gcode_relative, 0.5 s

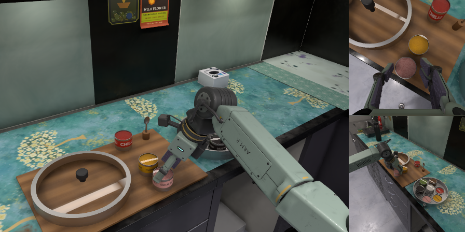R 744 324 907, 39 16 -90, 38 -92 0, 64. Camera 310 769 1440, 59 -63 -51, -70 -71 7

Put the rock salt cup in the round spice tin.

G91 G1 X0.4 Y0.6 Z-12.2 A0.0 B0.0 C0.0 S46.8
